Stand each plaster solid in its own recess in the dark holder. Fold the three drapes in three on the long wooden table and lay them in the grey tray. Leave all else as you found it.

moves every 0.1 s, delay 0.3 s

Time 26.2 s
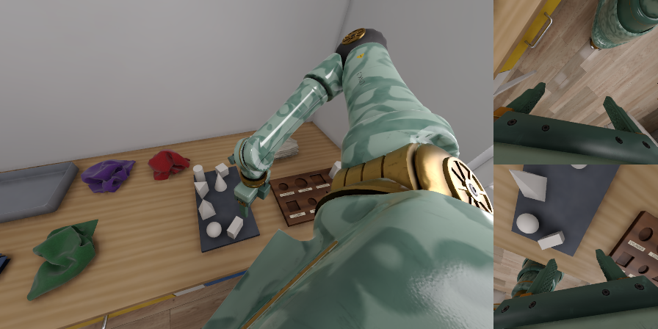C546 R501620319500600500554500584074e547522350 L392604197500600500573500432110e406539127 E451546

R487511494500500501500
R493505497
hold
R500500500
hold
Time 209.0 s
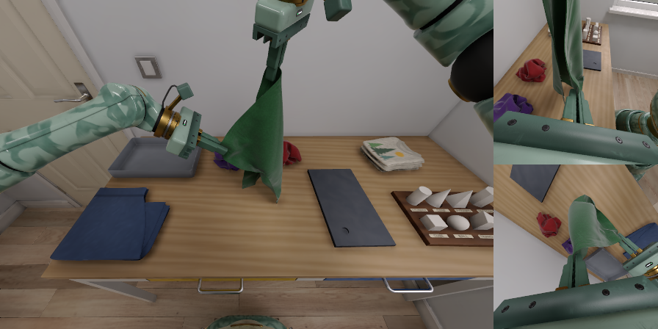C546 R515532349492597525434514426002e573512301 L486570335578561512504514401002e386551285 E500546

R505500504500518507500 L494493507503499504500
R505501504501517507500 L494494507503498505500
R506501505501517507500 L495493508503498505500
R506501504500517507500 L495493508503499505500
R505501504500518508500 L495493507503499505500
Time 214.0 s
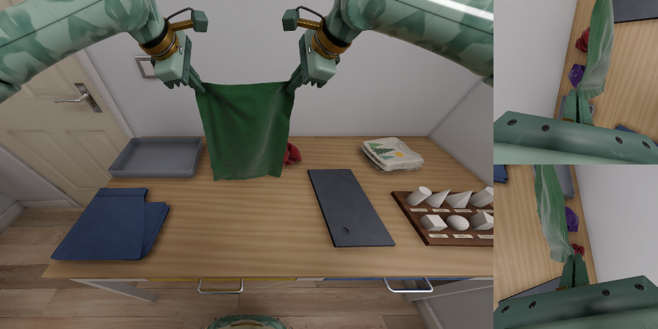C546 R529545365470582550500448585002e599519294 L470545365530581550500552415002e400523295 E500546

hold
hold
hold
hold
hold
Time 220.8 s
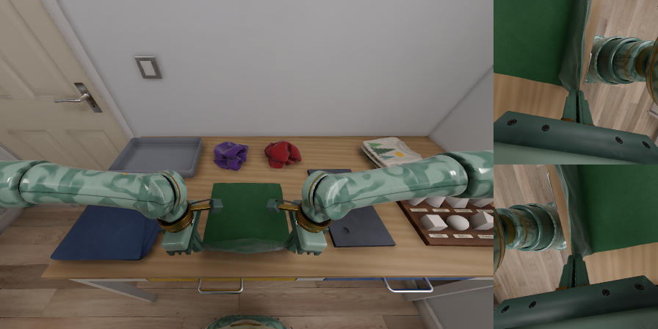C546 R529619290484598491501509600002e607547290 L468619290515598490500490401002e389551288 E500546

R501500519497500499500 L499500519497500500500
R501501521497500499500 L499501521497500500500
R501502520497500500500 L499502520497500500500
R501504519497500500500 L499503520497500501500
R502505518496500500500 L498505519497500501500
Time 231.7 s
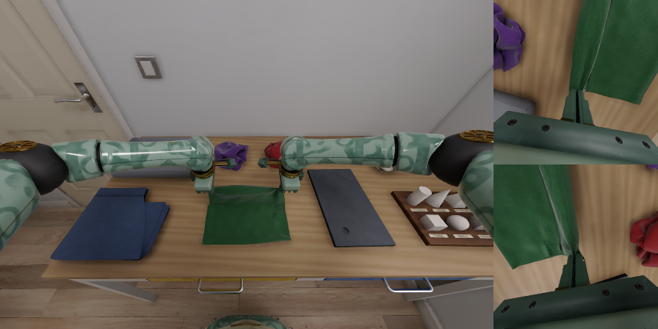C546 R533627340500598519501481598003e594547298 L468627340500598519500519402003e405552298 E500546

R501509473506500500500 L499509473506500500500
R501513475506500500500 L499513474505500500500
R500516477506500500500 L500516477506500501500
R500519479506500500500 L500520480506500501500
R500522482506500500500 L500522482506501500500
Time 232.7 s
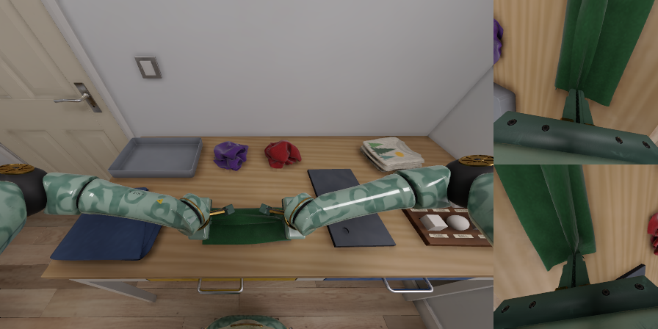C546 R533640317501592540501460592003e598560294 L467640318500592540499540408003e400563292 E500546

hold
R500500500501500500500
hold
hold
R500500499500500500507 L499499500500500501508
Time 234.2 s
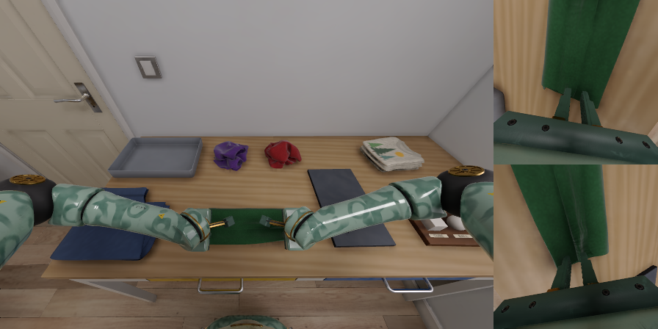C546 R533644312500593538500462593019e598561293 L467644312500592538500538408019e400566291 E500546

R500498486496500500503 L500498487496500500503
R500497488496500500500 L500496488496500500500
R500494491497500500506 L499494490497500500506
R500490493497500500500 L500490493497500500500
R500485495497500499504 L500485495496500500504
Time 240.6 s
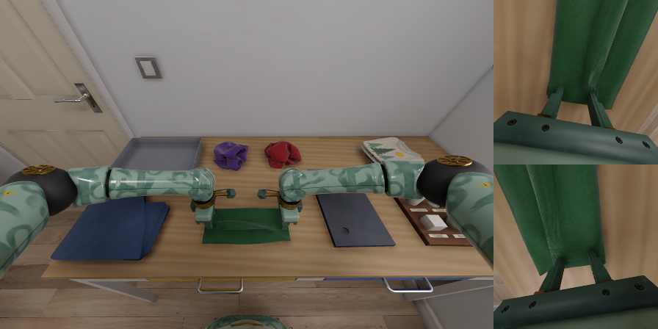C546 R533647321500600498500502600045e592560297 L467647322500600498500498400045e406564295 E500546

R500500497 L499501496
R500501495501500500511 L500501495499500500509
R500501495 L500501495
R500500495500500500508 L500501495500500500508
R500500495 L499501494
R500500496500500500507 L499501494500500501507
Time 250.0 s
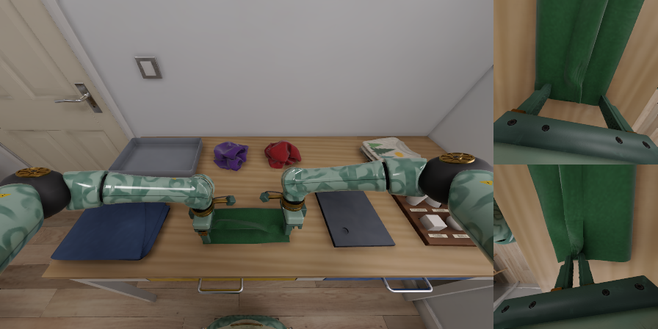C546 R535646311500597478501522597002e593558297 L467647317500600499500499400090e404564294 E500546

hold
hold
R500500500500500500495
hold
hold
hold
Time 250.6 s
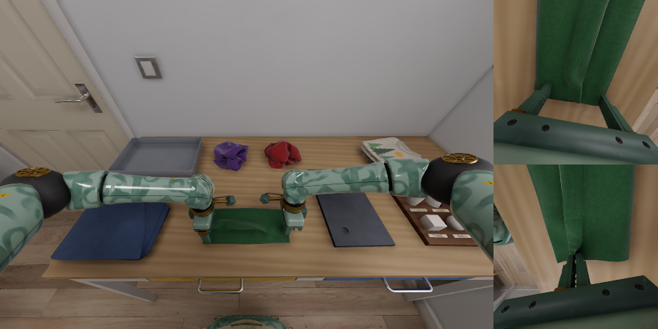C546 R535646311500598480501520598004e593558297 L467647317500600499500499400090e404564294 E500546

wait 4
R500498499503500500500
R500496498506500500500
R500492497509500501500
R500489497511500501500
R500488496512500500500
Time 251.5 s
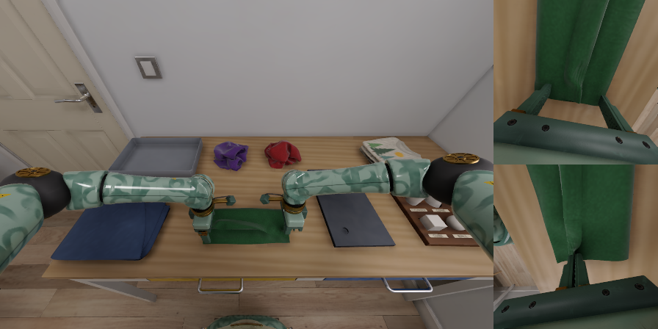C546 R535646311500599484501516599002e594558296 L467647317500600499500499400090e404564294 E500546

R499488495513500500500
R499489495512500500500
R500491496511500500500
R500494498508500500500
R500497498505500500500
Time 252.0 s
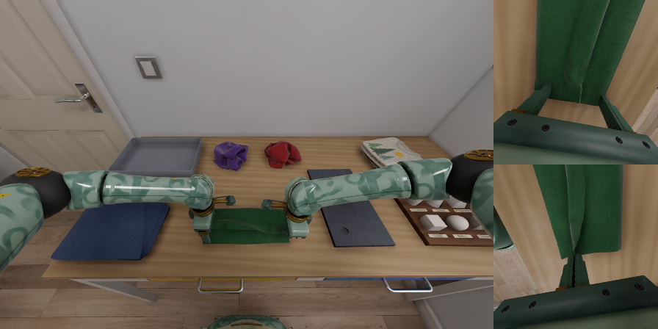C546 R535640309500600506501494600002e599554295 L467647317500600499500499400090e404564294 E500546

R500499499503500500500
hold
hold
R500499500500500501500 L500494500498500500497
R500499500500499502500 L501487500497500500504
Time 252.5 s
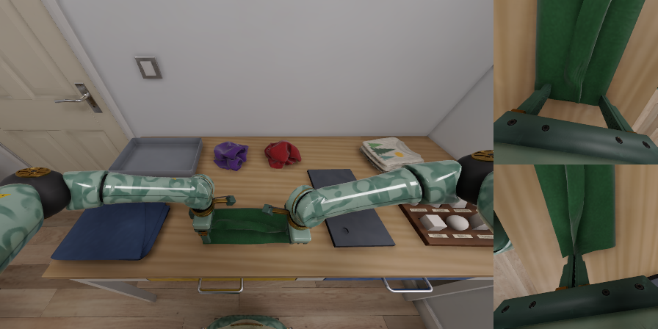C546 R535638308500599515501485599002e600554294 L467647317500600499500499400090e404564294 E500546

R500498500500499504500 L504480501496500500508
R500498501500499505500 L509478502496500500500
R500497501500499505500 L518482503496500499500
R499497501500499505500 L525489502496500498496
R499497501500500506500 L530493501495499497500
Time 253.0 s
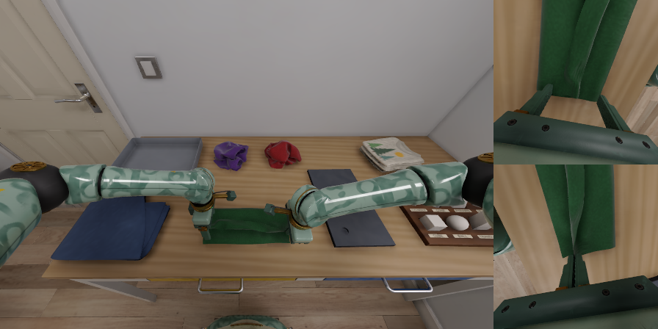C546 R535638309495599515500485599002e603554292 L469640317500600494500494400085e405560296 E500546

R499498501500499506500 L532495501495499497500
R500498500500499506500 L533496501496500497500
R500497500500499505500 L533496501496500497495
R500497501500500505500 L532496501496500497500
R499497501500499505500 L531497502496499497497
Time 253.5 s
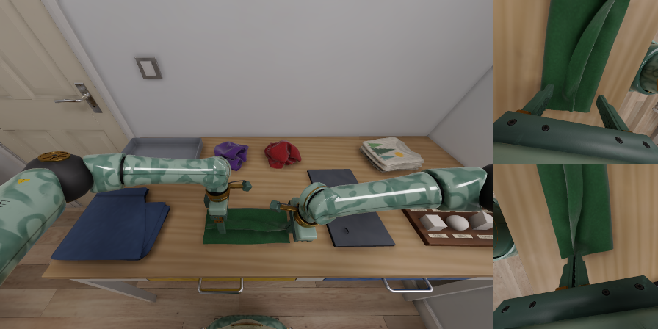C546 R535637309485598515500485599002e608555288 L485636318505599486500486401081e417560301 E500546

R499498501500499506500 L529503501497499497500
R499497501500499506500 L526509500498500498500
R500497501500500505500 L518514499
R500498500500500504500 L510517499500500499497
R500499500500499503500 L504516499
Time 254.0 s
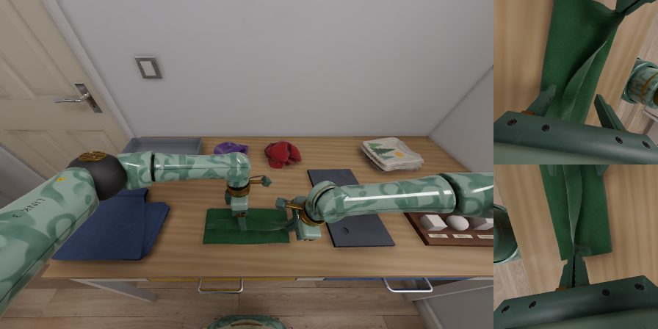C546 R534635310475596514500485599002e612555285 L500637319509597479500479402073e431563303 E500546

R499499500 L501512499
L500506499
hold
hold
hold
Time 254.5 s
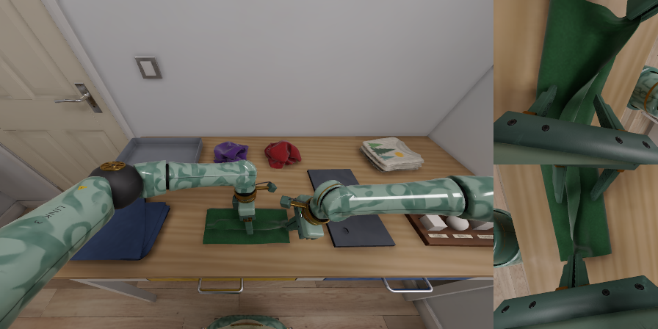C546 R534635310471595514500486599002e614555283 L503644318510597479500479402070e435568301 E500546

R500500499 L500500498499500500494
R501501499 L500500495498500500484
R501502498 L499500491497500501500
R501503498501500501500 L499500489497500501492
R500503497 L498501489498500501500
R500503497 L497501490500500501495
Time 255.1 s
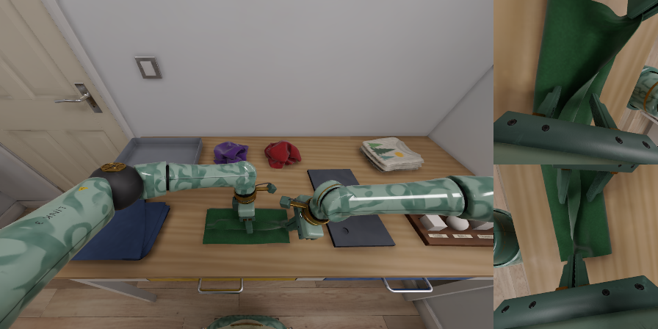C546 R535635310471595514500486599002e614555283 L503644317510597477500477403054e435568301 E500546

R500504497 L496500491501501502500
R501504498 L495500491501501502497
R501503498 L494501492501500502500
R500502498 L494501494502500502500
R500501498 L495500496
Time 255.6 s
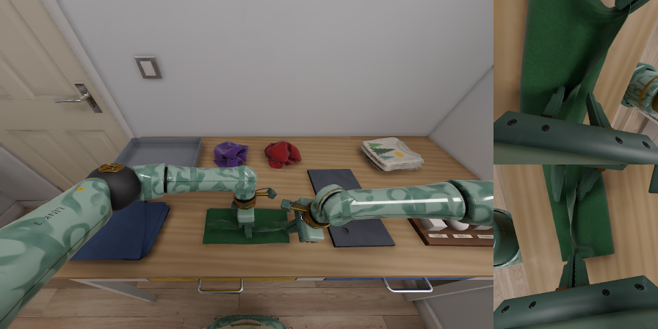C546 R535637309470594514500485599002e615557282 L502645312507597476500476403038e433568301 E500546

R500501499 L497499497
hold
L500500499500500500497
hold
L500500499
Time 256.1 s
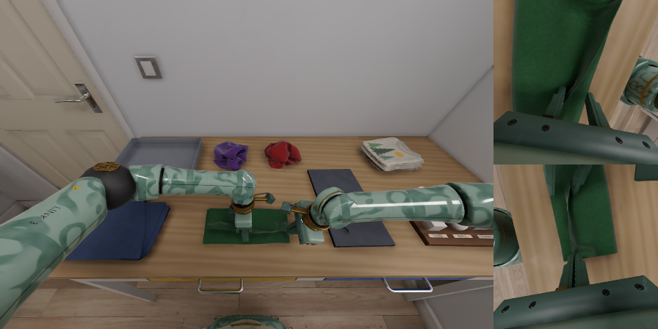C546 R535639308470594514500485599002e615557282 L499645310505597478500478402038e431568301 E500546

hold
hold
R500500499501501500500 L497500497501501501500
Re499498502 L493500495501501503497
R500501499502501498500 L489500494501501504500
R500501500503500498500 L485499493501501504500
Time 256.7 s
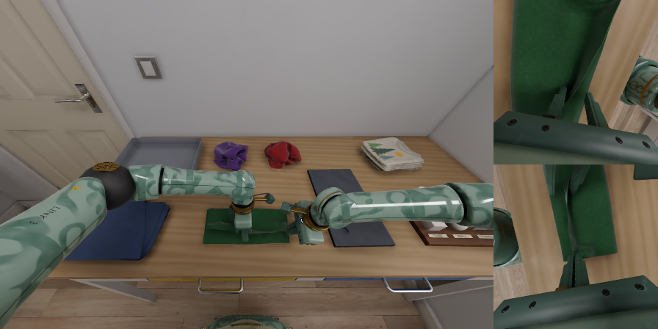C546 R535639308470594515501484599002e615558281 L499645309505598478500478402035e431568301 E500546

R500501499503500498500 L483499495501501504500
R500501498504501498500 L482500496501501504500
R500501498504501497500 L482500498500501503500
R500501499503501497500 L482500499500501503497
R500502499503501498500 L482499499500500502497
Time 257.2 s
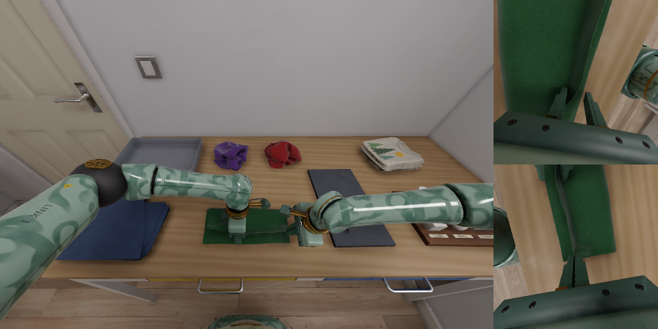C546 R535639308474594520501480598002e614558282 L491645306497598481499481402032e427565301 E500546

R500502498503501498500 L482499499
R500501498503500498500 L482499499
R500501499503500497500 L483500500
R500502499504501497500 L483500500
R500502499504501498500 L482500500
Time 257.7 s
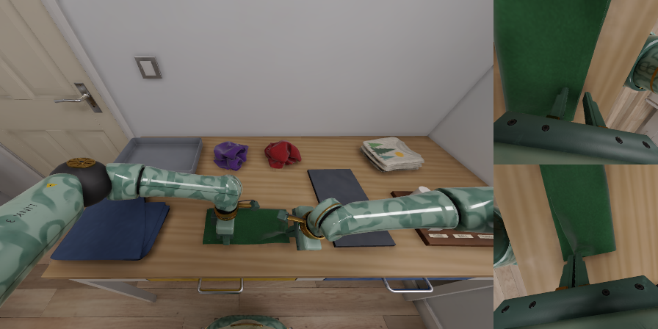C546 R535640307478594525501474597002e613560283 L482645306495598481500481402029e419564300 E500546

R500501499503501498500 L482499499
R500501499503501498500 L483499499
R500501499503500498500 L485499500
R500501498503500498500 L487500500
L490500500
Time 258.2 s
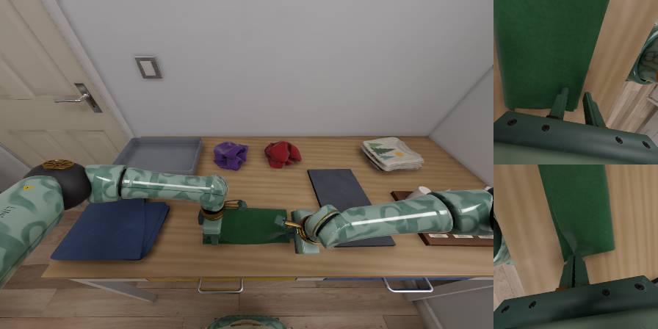C546 R535641307483593531501468595002e611562283 L473645306495598481500481402029e411563298 E500546

R500500499501500499500 L493500499
hold
hold
hold
R500500500500500500510 L500498500
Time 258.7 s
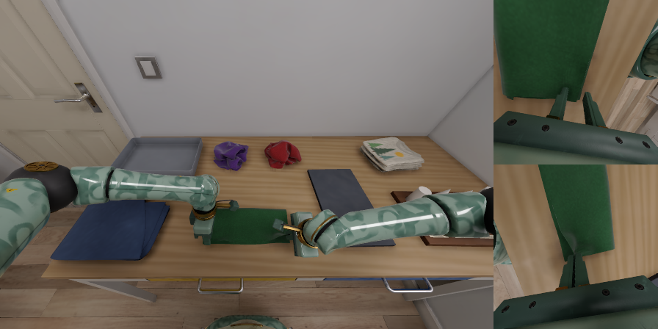C546 R535641307485593534501466594002e610563283 L468645306495598481500481402029e407562296 E500546

R500500500500500500513
L500497500
R500499499 L500497499
R500499496 L500497499
R500499493499501499516 L500496499501500499503
R500496492495501497500 L500492501503500499500
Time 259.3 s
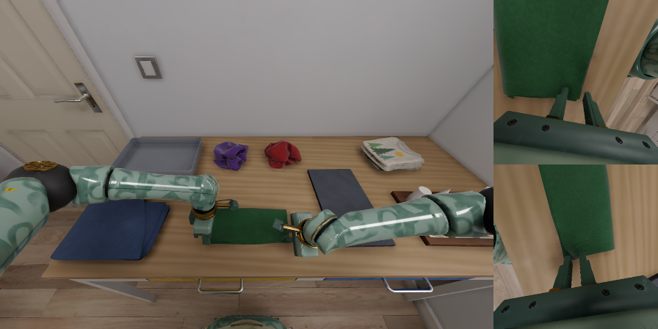C546 R535642307485593534501466594015e610563283 L468644306495598481500481402029e407562296 E500546

R500491494490501494507 L500488503504500498507
R499491502488501494500 L501488507505500498500
R497493511489501495507 L501490510505500498507
R497495517490501496500 L501493514506500499500
R497496520491501496507 L501495516506500499507
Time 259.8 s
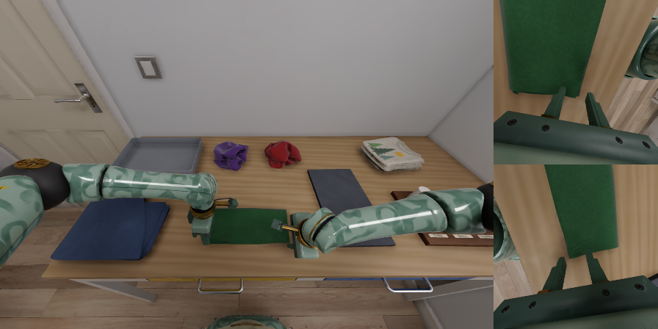C546 R535639304490596525500475597038e607560287 L468640307497599485499485401039e405559296 E500546

R496497521491500496500 L501497517506500499500
R496497520491500496503 L501498516506500499500
R497499516492501497500 L501499513505500499500
R498501512494501498500 L501501508503500499500
R499504507 L500503504
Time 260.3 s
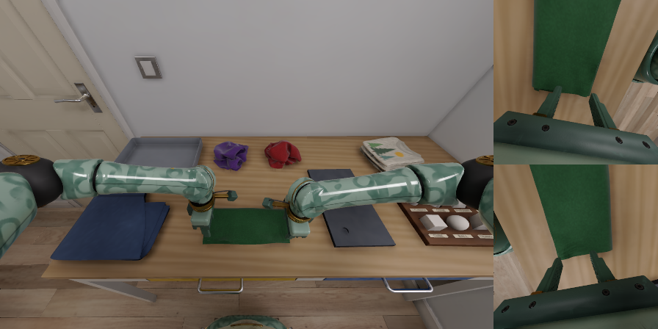C546 R533637313498600507500493600055e599555295 L469637315499600495499495400053e404558296 E500546

R500505502 L500504501501500500503
R500504500 L500503499
L500501499
hold
hold
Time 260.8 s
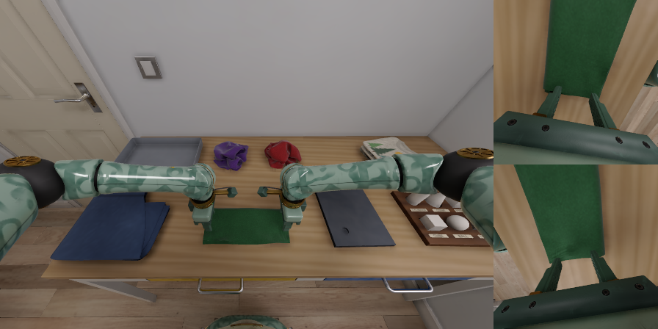C546 R533639318500600500501500600055e596555296 L469639318500600500499500400056e405559296 E500546

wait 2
R500502499 L500502499
R500505499 L500505499
R500509499500499500500 L500509499
R500511499 L500511500500499500500
R500512500 L500512500
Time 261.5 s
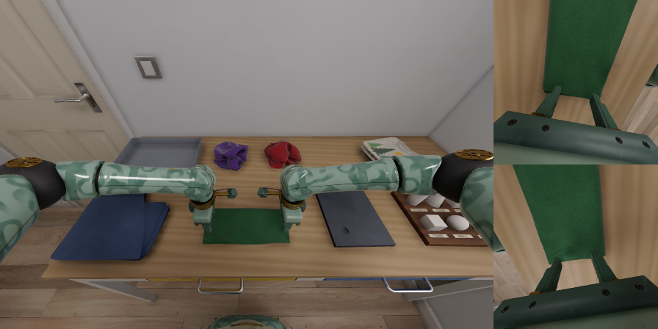C546 R532640318500600500501500600055e595556296 L469640318500600500499500400056e405560296 E500546

R500512499 L500512499
R500509499 L500509499
R500506500 L501505499501500499500
hold
L500500500500500500497
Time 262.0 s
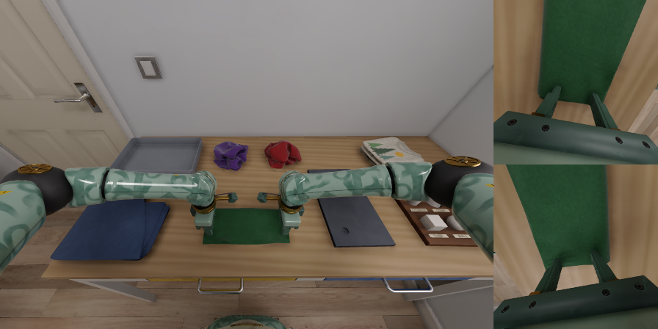C546 R533646317500600500500500600055e594560296 L469646318500600499500499400056e406564295 E500546

L500500500500500500509
hold
hold
hold
hold
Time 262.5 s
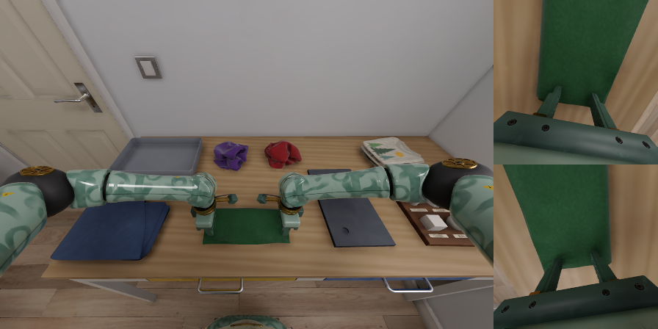C546 R532647318500600500500500600055e594560296 L469647318500600500500500400055e406564295 E500546

R500501499
R500502499 L500501500
R500503499 L500503500
R500503500 L500503500
R500503500 L500503499
R500503500 L500504499
hold
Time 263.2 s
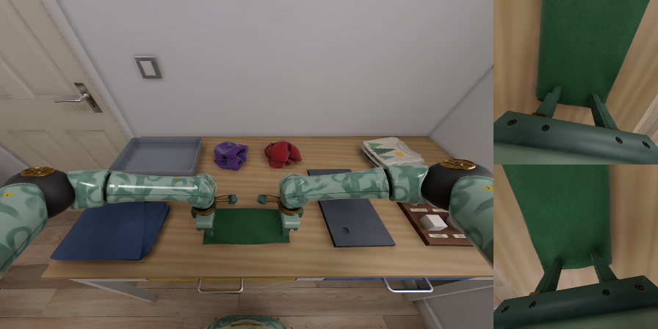C546 R533648318500600500500500600055e594561296 L469647318500600500500500400055e406565295 E500546

L500503500
R500503500500500500490 L500503500499500500492
R500503500500500500490
R500503500500500500503 L499503499500500500500
hold
R500502500500500500492 L500503499500500500494
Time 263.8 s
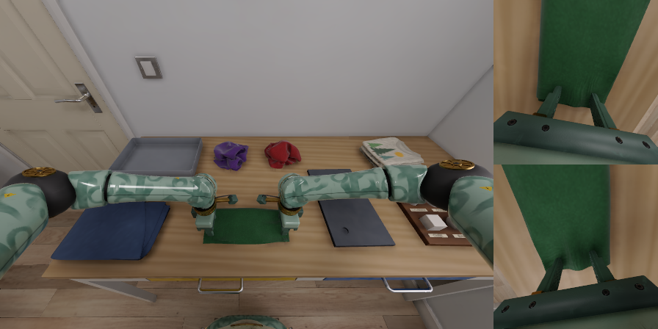C546 R532648318500600500500500600045e593561296 L469647318500600500500500400047e406565295 E500546

hold
R501503500
hold
R501502500500500500494 L499503499499500500493
hold
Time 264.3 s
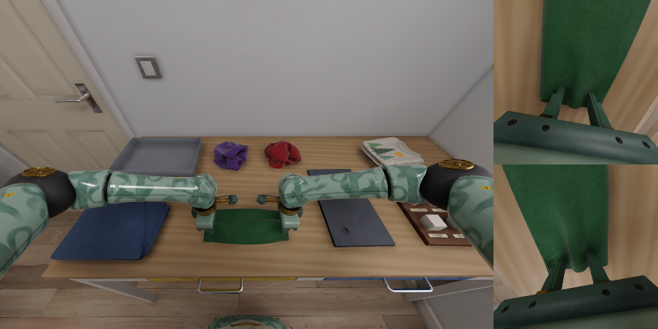C546 R532648318500600500500500600041e593561296 L469647318500600501500501400042e406565295 E500546

R501503500
hold
R501503500500500500494 L499503500500500500493
hold
hold
hold
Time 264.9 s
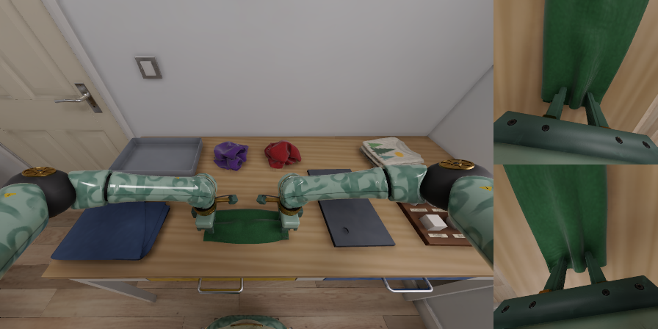C546 R532648318500600500500500600030e594561296 L469647318500600500500500400029e406565295 E500546

R501503500500500499493 L500503499500500500494
hold
hold
hold
R500503500500501500492 L499504499499500500493
hold
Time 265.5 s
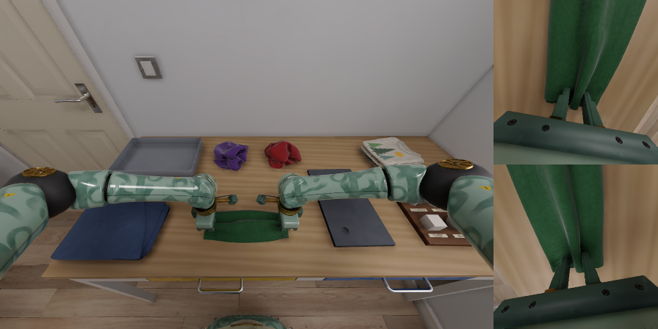C546 R532648318501600500500500600024e593561296 L469647318500600501500501400024e406565295 E500546

R501503500 L499503500
hold
R501503500500500500492 L500503499500500500493
hold
R501503499
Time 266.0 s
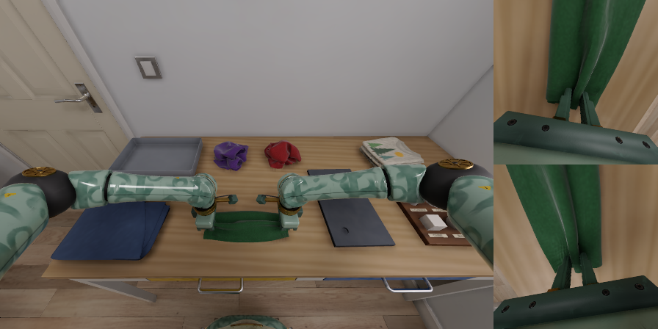C546 R532648318501600500500500600018e593561296 L469647318500600500500500400017e406565295 E500546

hold
R501503499500500500493 L499503500500500500493
L499503500500500500493
R501503499500500500494 L499503500500500500494
R501503499500500500494 L499504500500500500494
R501504499499500500494 L499503500500500500494
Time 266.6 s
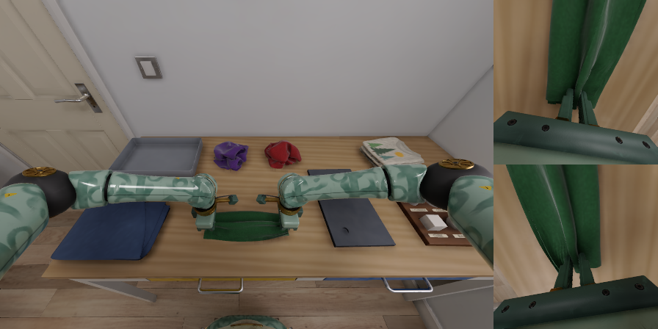C546 R532647318500600500500500600012e593561296 L469647318500600500500500400012e406565295 E500546

hold
R500503499
hold
hold
R501503499500500500500
hold
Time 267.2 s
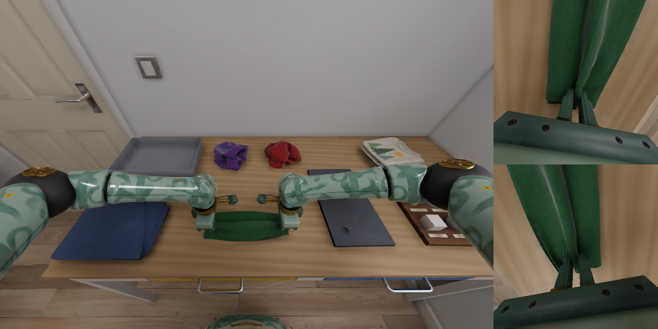C546 R532647318500600500500500600012e593561296 L469647318500600500500500400011e406565295 E500546

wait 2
R501499499 L499499500
R501494500 L499494500
R500488501 L500488501
R500483501 L500482502
R500480503501500500500 L500480503
R500480506502500500500 L500480506501500500500
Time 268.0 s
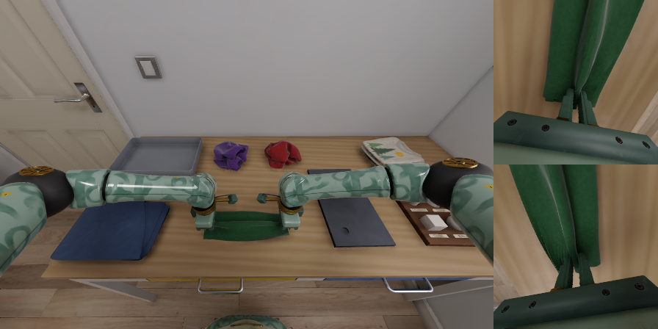C546 R532645318500600500500500600011e594559296 L469645318500600501500501400010e405563295 E500546

R500481508 L500481507502500500500
R500482508502500500500 L500482508
R500483507 L500484507502500500500
R500486505502500499500 L500486506
R500489504 L500489504
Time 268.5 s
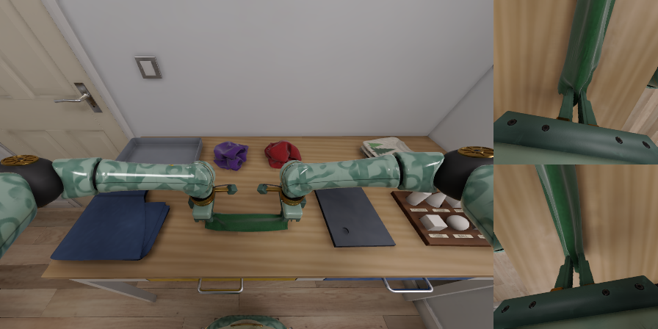C546 R532635321500600503500497600011e596553297 L469635321500600502500502400010e404557296 E500546

R500492503 L500492503501500500500
L500496501
hold
hold
hold
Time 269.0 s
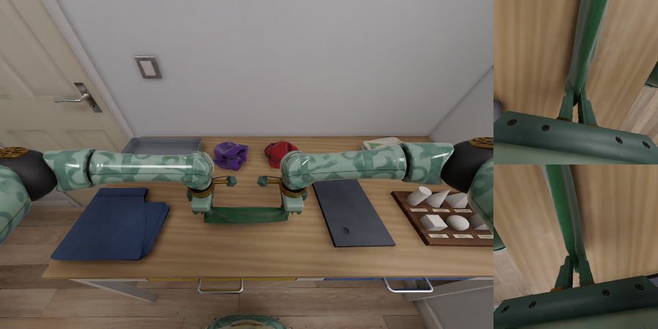C546 R532630323501600504500496600011e596550297 L469630323500600505500505400010e404554297 E500546

hold
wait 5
R500502499 L500502499
R500505497 L500505497
R500509495499500501500 L500509495499500501500
R499512494498500501500 L500511494498500501500
